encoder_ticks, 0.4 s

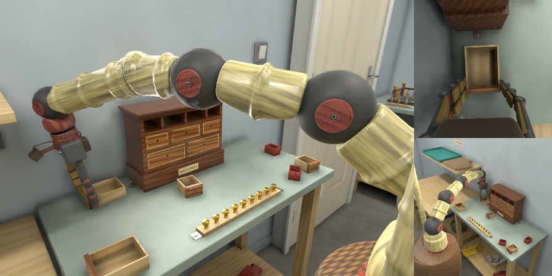R joints -44 53 19 35 -9 78 120, 628 523 32, 4 -17 -98, -96 -28 1, 78. Torso joints 93. Base. Camera -142 471 462, 86 -36 -35, -39 -92 0
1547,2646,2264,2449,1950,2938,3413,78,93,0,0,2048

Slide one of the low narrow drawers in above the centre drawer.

1543,2590,2292,2492,1944,2912,3376,67,93,0,0,2048
